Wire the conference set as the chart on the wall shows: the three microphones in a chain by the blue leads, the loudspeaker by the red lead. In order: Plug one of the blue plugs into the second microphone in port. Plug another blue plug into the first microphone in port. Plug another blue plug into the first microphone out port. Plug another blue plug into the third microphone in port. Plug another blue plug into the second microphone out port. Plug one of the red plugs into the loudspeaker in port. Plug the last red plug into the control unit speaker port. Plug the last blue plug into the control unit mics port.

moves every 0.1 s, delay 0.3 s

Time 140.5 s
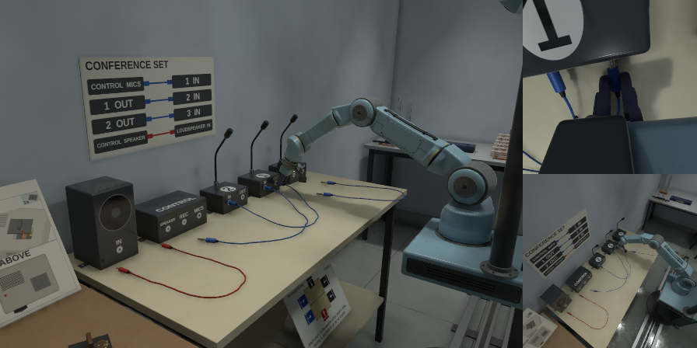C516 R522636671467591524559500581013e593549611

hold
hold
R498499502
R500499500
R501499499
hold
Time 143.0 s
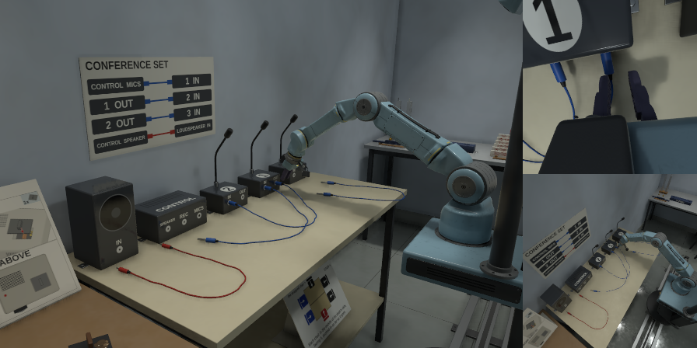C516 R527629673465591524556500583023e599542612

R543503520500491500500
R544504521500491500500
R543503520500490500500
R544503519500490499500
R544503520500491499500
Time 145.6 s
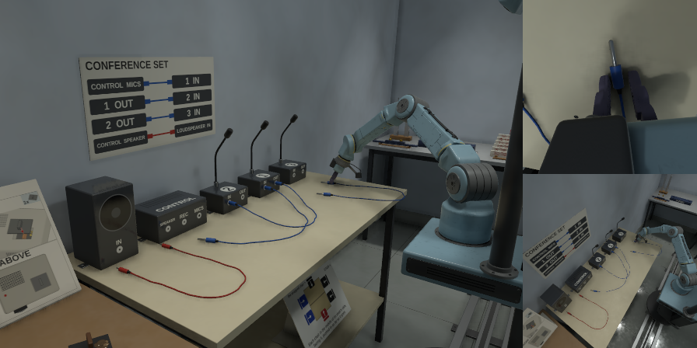C516 R581643701459591510524500597023e643551640

hold
R500500500500500500477
hold
hold
hold
hold
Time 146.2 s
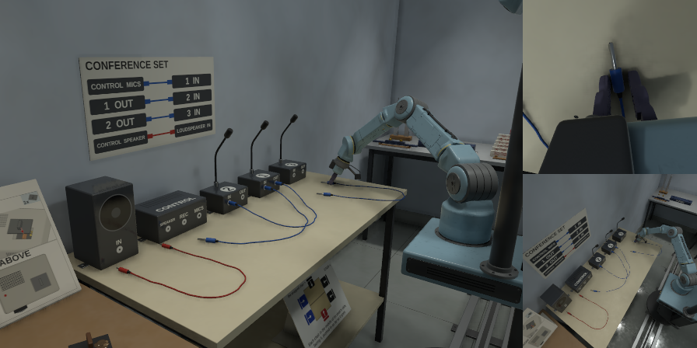C516 R581644701459591510524500597021e642552640

hold
hold
R500494500500501500500
R498486500500502500500
R488484500500506500500
R476488500500511500500
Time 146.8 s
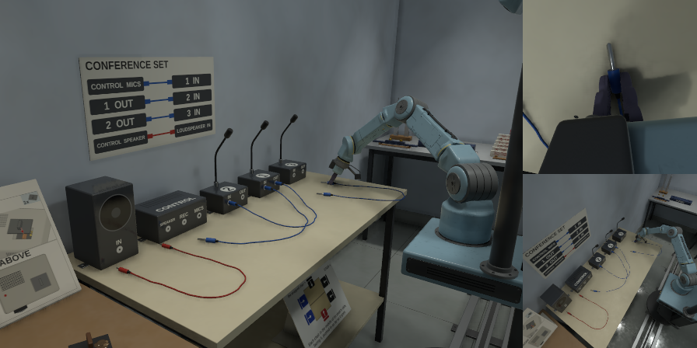C516 R581644701459591510524500597013e642552640

R469491501500514500500
R469494501500516500500
R470497501500515500500
R471498501501514501500
R478499501501510500500
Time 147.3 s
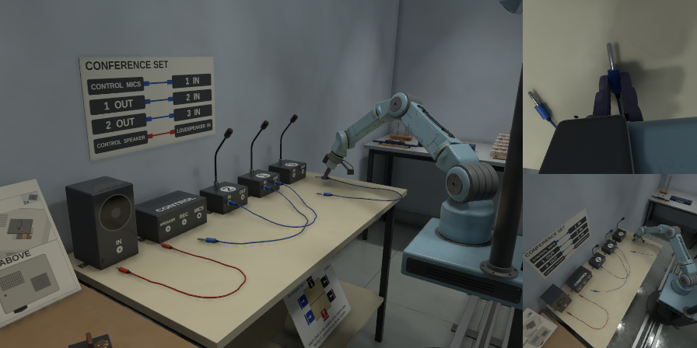C516 R572637701461591516539500592013e633548636

R484499500500506500500
R490499500500503500500
hold
hold
R496499496
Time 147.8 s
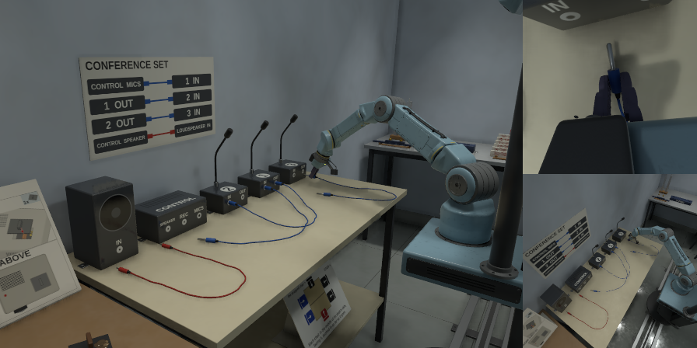C516 R558636701465591525558500582013e618549631

R491499492
R486499490499499499500
R485499491
R487499496
R490499501
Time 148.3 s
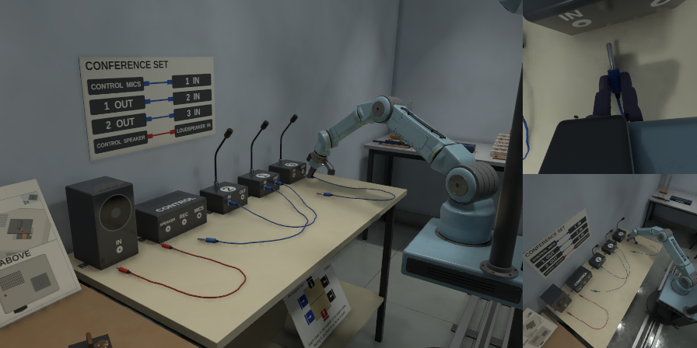C516 R555636700466591525559500581013e616549629

R491500505
R490500506
R488501508
R487500510
R485499511
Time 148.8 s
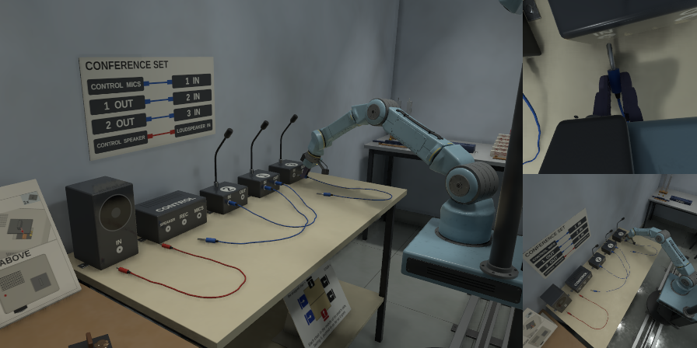C516 R549635699466591524558500582013e612552628

R486499510
R488499509
R491499507
hold
hold
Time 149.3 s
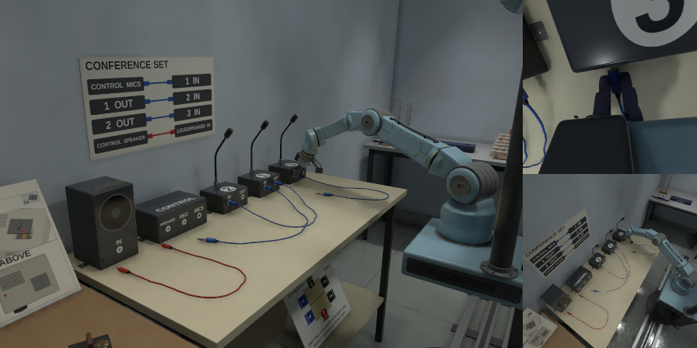C516 R543636703467592523558500581014e607562629

R499499501
R501499499
R502499498
hold
hold
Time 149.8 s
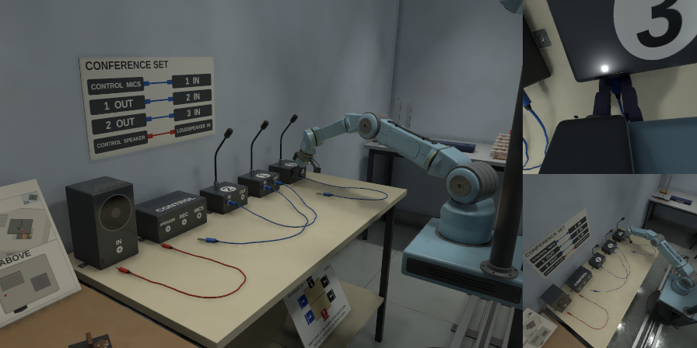C516 R542636704467592523558500581013e606563630

R500499500500500500500
hold
hold
hold
R500500500
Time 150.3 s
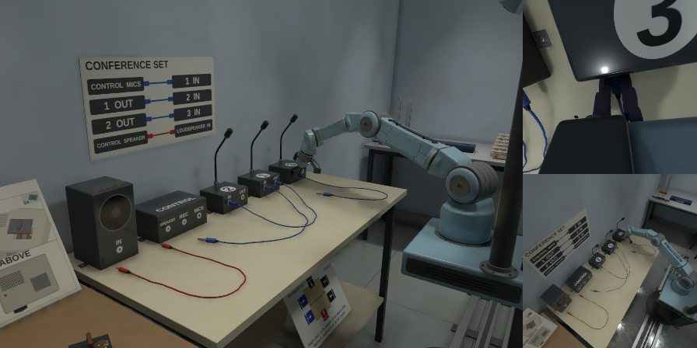C516 R542636704466591524558500581013e606562629

hold
hold
hold
R500500500500500500510
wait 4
R504496497
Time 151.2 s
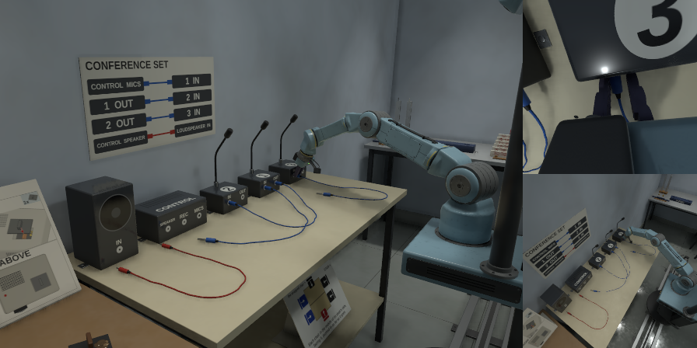C516 R542636704466591524558500581023e606562629

R510490492
R517484484500498500500
R522483476499496500500
R526487469500493500500
R530494464500491500500
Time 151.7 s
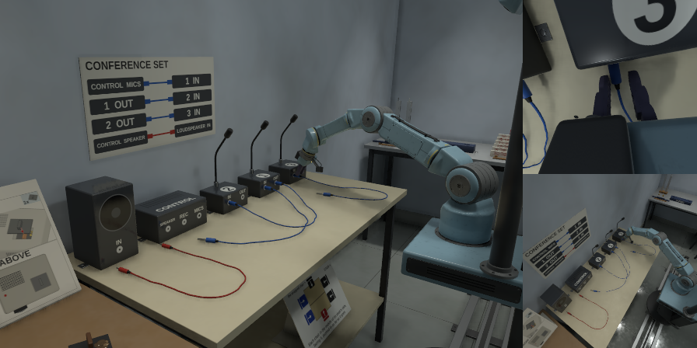C516 R545633701466591524558500582024e608558629

R530500460500489500500
R530503459500487500500
R530505459500487500500
R530506460499488500500
R527505462499489500500
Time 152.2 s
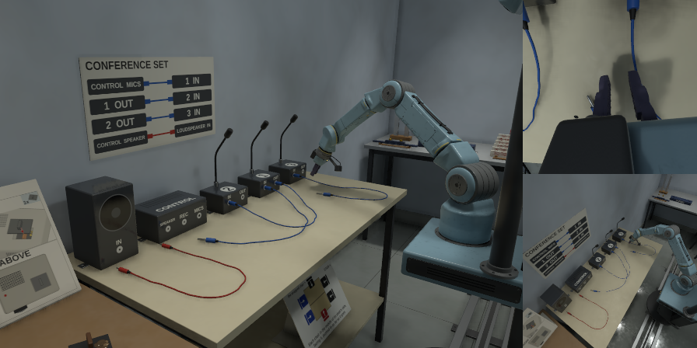C516 R559628682462591519544500590023e623535624

R524505466500491500500
R519503474500494500500
R513502483
R507502491499499500500
hold
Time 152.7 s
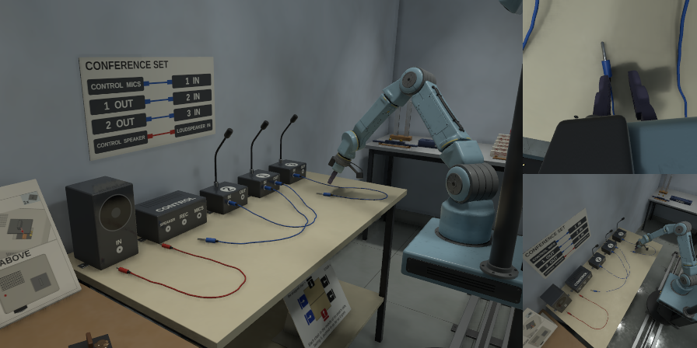C516 R574631662459590511525499597023e639525621

hold
R500500500
hold
R498503500
R495508500500501499500
R491514501500503499500
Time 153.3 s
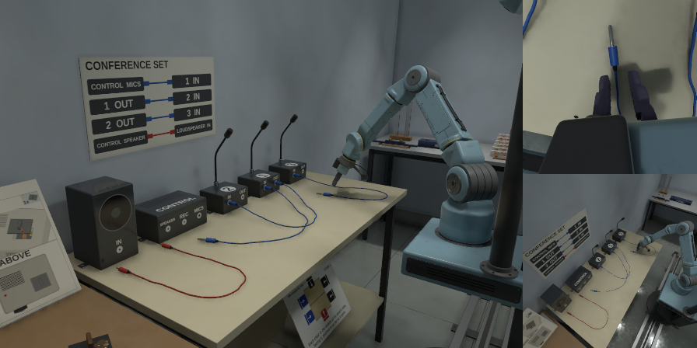C516 R577631658458590510524500597023e642523620

R489519501500504500500
R489520502500504500500
R491518502
R493514502
R496509502
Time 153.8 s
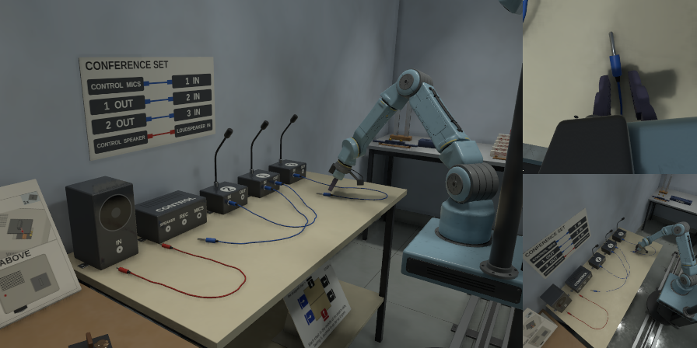C516 R573638659460591511528500596023e637527622

R498504501
hold
hold
hold
R499500499500500500477
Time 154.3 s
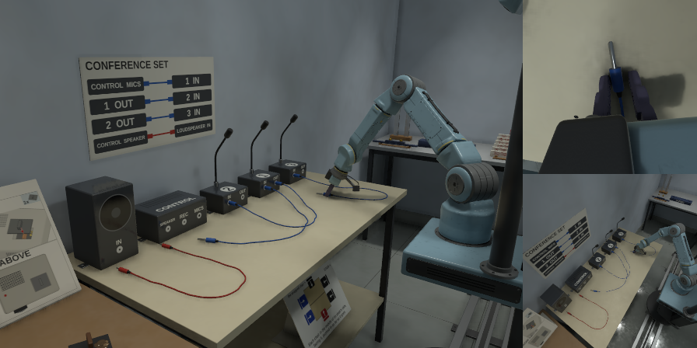C516 R570644660460591512529500596023e632531624

hold
R500500500
hold
hold
hold
R500498500
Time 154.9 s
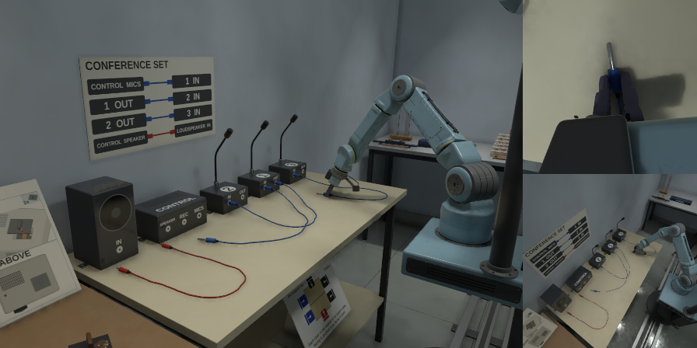C516 R570644659460591512529500596014e632531624

R500492500
R498484499
R491477495500501500500
R481476491500502500500
R469482486500504500500
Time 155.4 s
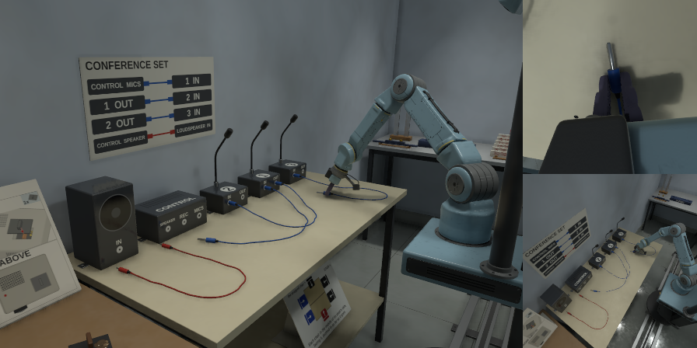C516 R570641659460591512529500596013e632530624

R460491482500505500500
R456497480501506500500
R457499480501506500500
R457499481500506501500
R457500481500507501500
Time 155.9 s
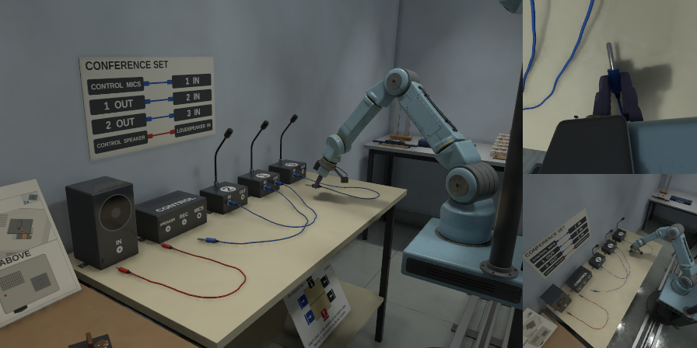C516 R555632652461591514535500594013e622525614

R457500480500507500500
R457500479500507500500
R458500480500507500500
R457500480500506500500
R457501479500506500500
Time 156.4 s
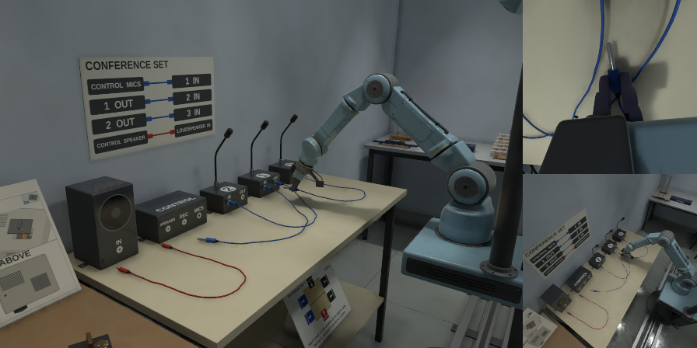C516 R531632641463591519546500589013e601528599

R459503480500505501500
R463506480501504501500
R471508482501503500500
R480507486500502500500
R489505492
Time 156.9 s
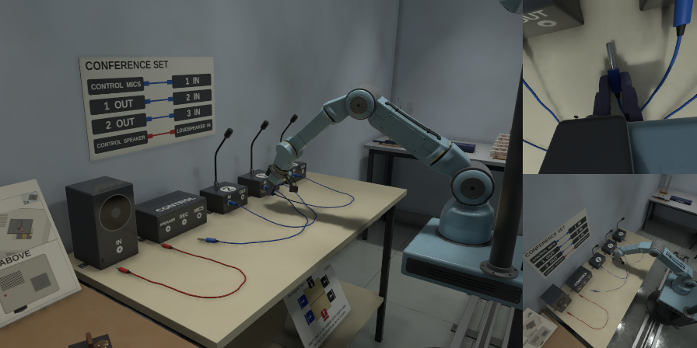C516 R508634630465591524556500583013e583537583

R495502496
hold
hold
R500500500
R499500499
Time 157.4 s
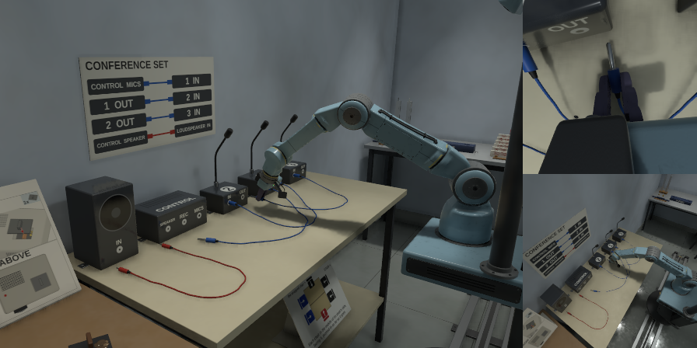C516 R500636625466591525558500581013e576544576

R496500496
R493500493
R490500490
R489499490
R490500495
R492500500
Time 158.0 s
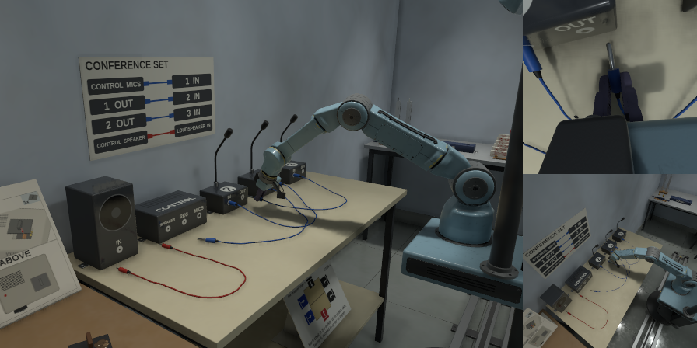C516 R498636623466591525558500581013e575544575

R492500503
R490499506
R488500509
R486500510
R486500510
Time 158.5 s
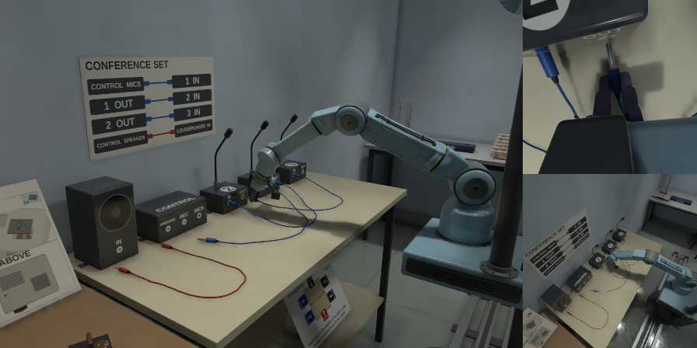C516 R493636621466591525558500581013e573548574

R486500510
R488500509
R492500506
hold
R495500504501500502500
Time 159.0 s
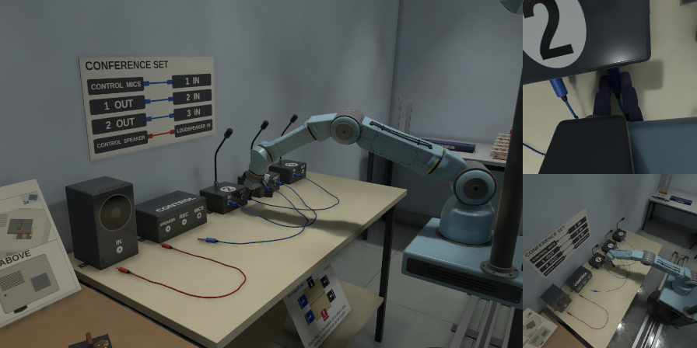C516 R487636626467591525558500581013e570556577

hold
hold
R498500502
R501500500
hold
hold
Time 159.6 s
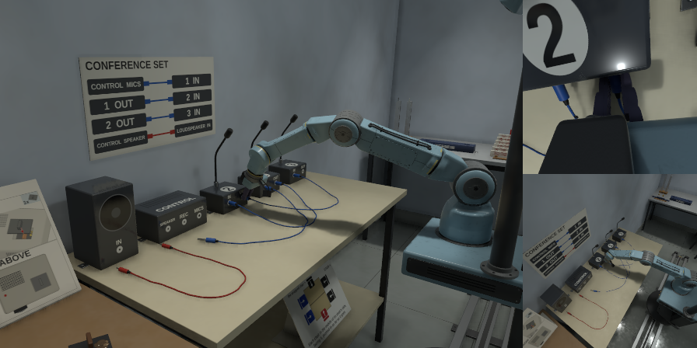C516 R486636626467591524559500581013e570557578

R501499500500500500510
hold
hold
R501500500
R502499500
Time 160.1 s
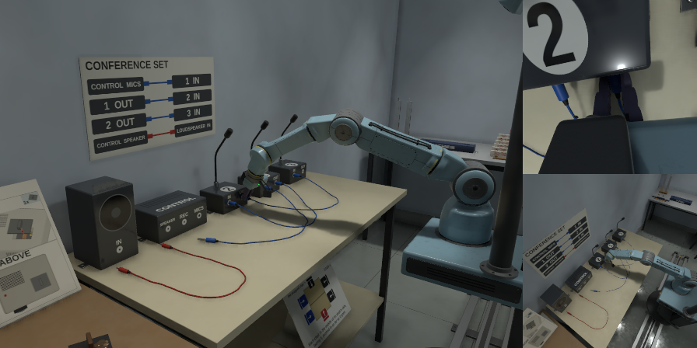C516 R486636626466591525558500581014e570556577

R505495496
R509489492
R514484483501498500500
R516483474501496501500
R513491467501495502500
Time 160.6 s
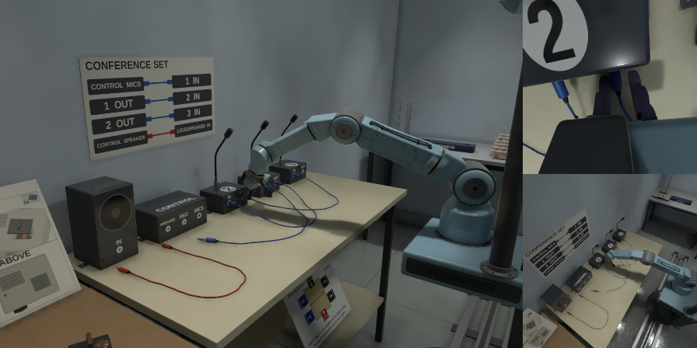C516 R487635625465591525558500581024e571554577

R508501465501494503500
R505505470501495502500
R503503479501497501500
R501502489
hold
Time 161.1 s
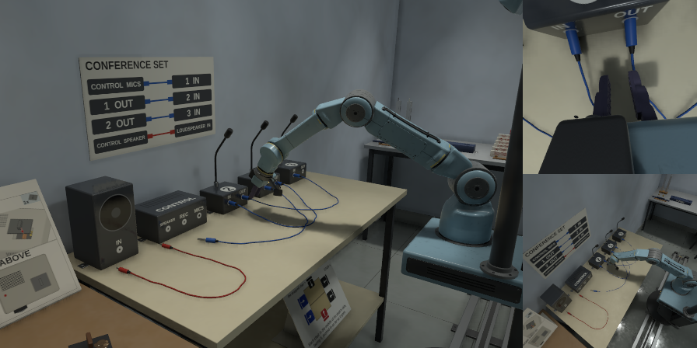C516 R494630611461589523552500586024e576539568

hold
hold
hold
B500504500
B500511500
B500518500
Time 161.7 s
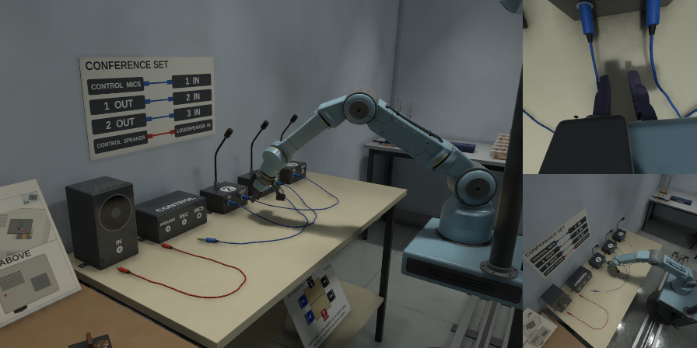C516 R495631605459588523550500587024e577538565

B500526500
B500533500
B500539500
B500545500
B500550500
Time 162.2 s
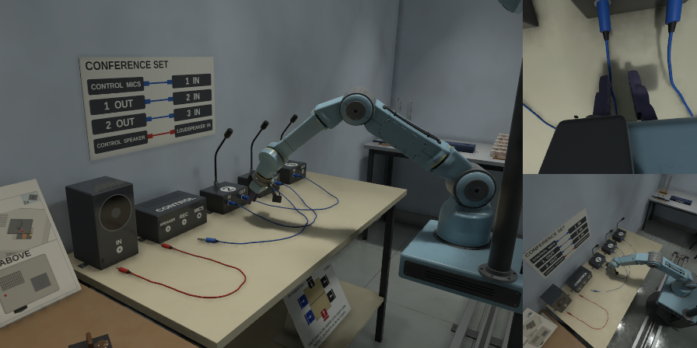C516 R490631599459588523550500587024e573538559

B500555500
B500560500
B500563500
B500565500
B500567500
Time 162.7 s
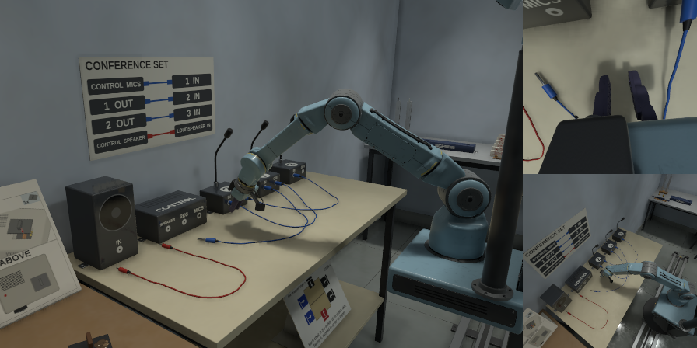C516 R475631578459588523550500587024e558538538

R500500500 B500569500
B500568500
B500567500
B500566500
B500564500
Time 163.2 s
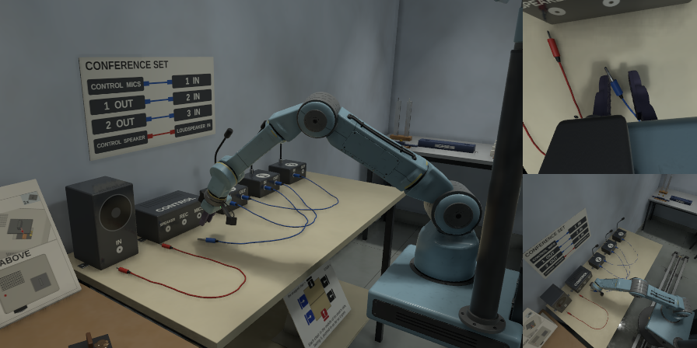C516 R454631549459588523550500587024e536538508

B500560500
B500556499
B500552499
B500546500
B500540500
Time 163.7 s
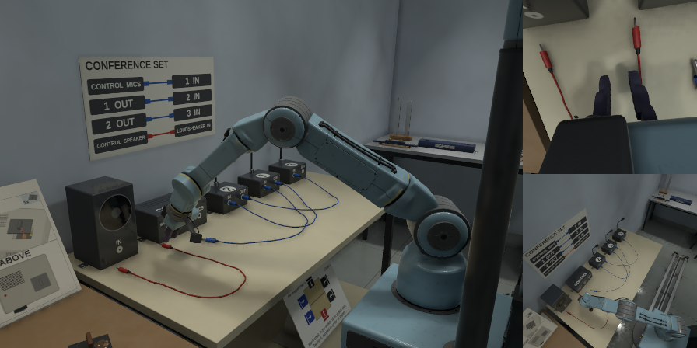C516 R433631520459588523550500587024e515538479

B500535500
B500528500
B500520500
B500512500
B500505500
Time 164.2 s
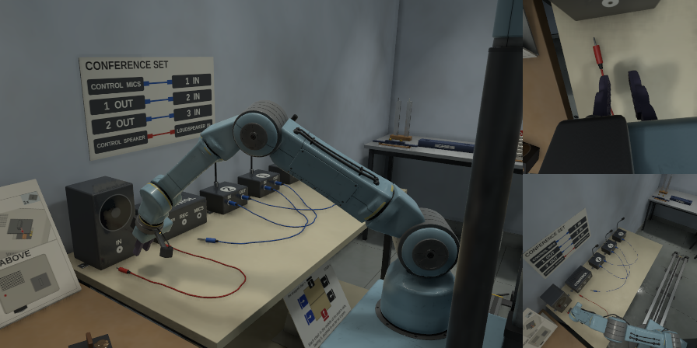C516 R419631500459588523550500587024e501538459

hold
hold
R497505502
R494511504
R491518508500499500500
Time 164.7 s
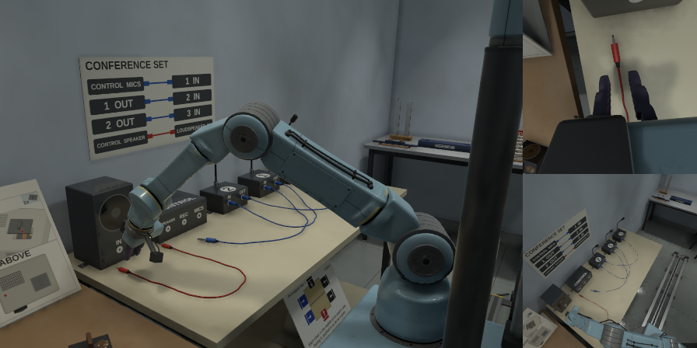C516 R416631495459588523550500587024e498538454

R489521509
R489521507
R491518504
R494512504
R497508503
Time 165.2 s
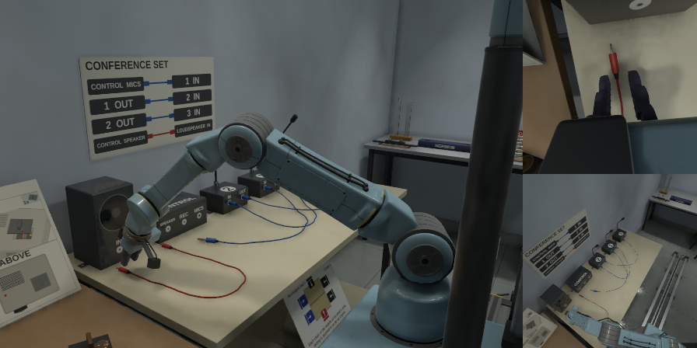C516 R412638498459588523549500587024e494545458

R498503501
hold
hold
R500500500500500500476
hold
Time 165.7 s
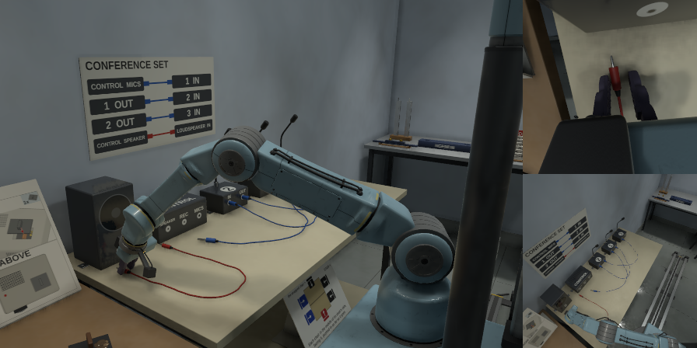C516 R409644500459588523549500587024e491551459

hold
hold
hold
hold
R500499500
R500494500
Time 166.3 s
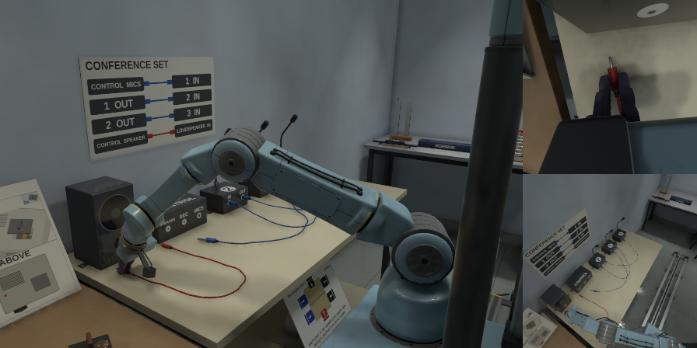C516 R409644500459588523549500587011e491551459

R501488502
R506484511500503500500
R510484521500505500500
R512489525500506500500
R511493525500506500500
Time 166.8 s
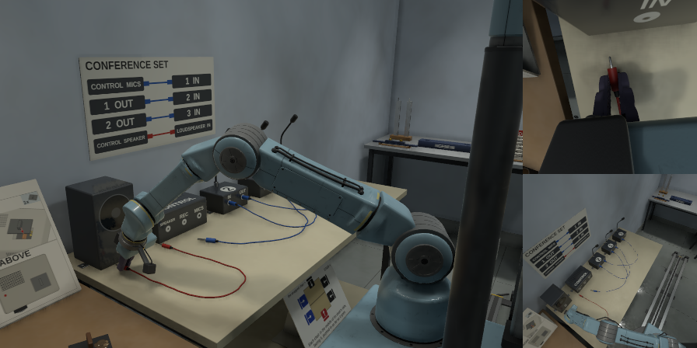C516 R409641501459588523549500587011e492549459

R509496520500504500500
R506498514500503500500
R503499506
hold
R500500500
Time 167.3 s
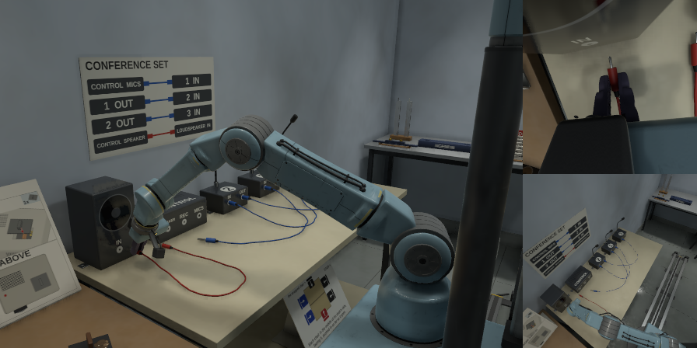C516 R415636513461588527558500582011e495546464

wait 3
R497500497
R493500493
R490499490501500501500
R488499490
R490499494
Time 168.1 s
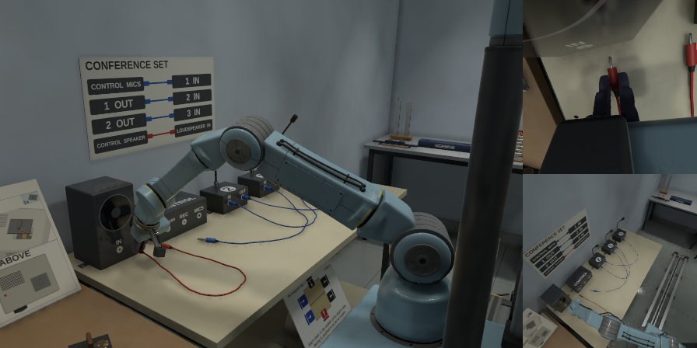C516 R415636513462588527558500581011e495546464

R492500499
R492500503
R490500505
R489500507
R489499508
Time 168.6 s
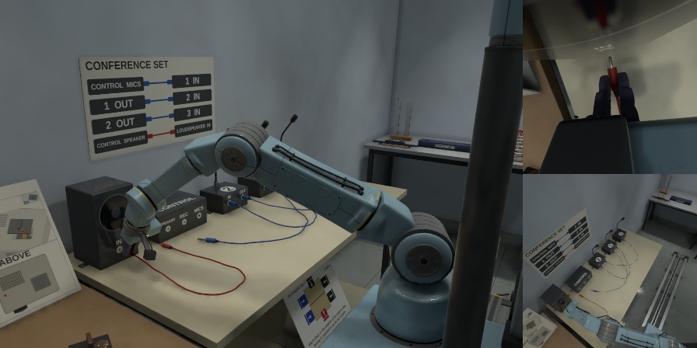C516 R410635510461588528558500581011e493549461

R490499507
R491499506
hold
R494499504
hold
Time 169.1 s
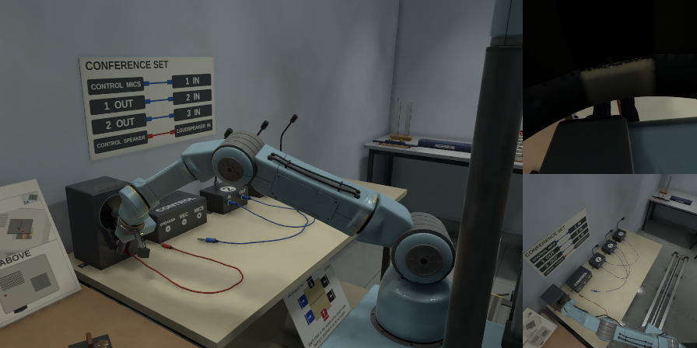C516 R405636512462588528559500581011e491555463

hold
R497499502
R500499500
R501499499
hold
hold
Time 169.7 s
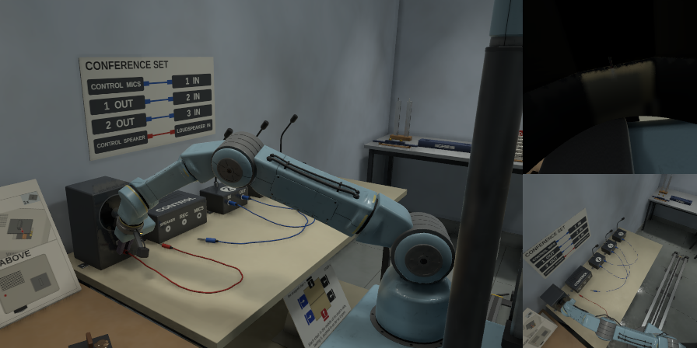C516 R405636513462588528559500581011e490555463

R501499499500500500513
hold
hold
hold
R501499500
R502493498
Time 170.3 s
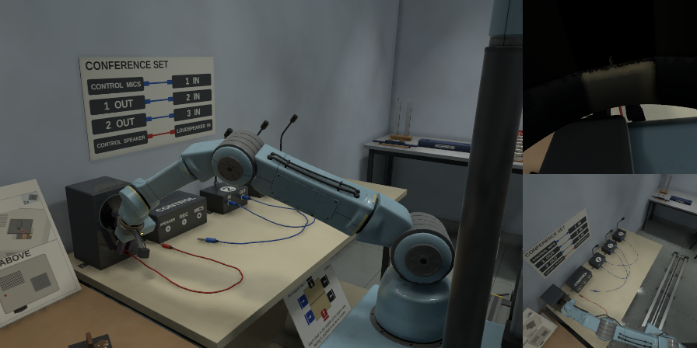C516 R405635512461588528558500581021e491554463

R506487497
R515484502500499500500
R524486511500497499500
R529492521499496498500
R531500526498496498500
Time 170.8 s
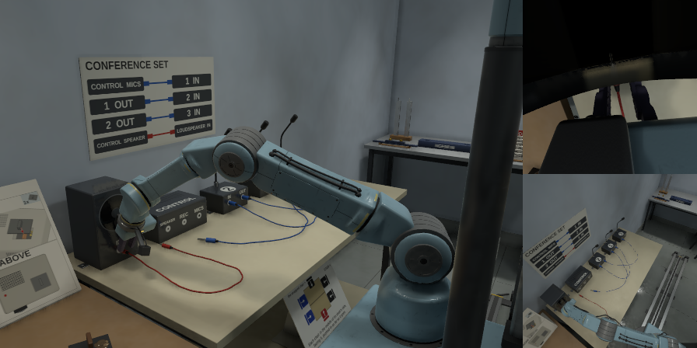C516 R407632511461588528558500581024e492551462

R532504530499495498500
R532505530499495497500
R528505526499496498500
R524505522499497498500
R518503517
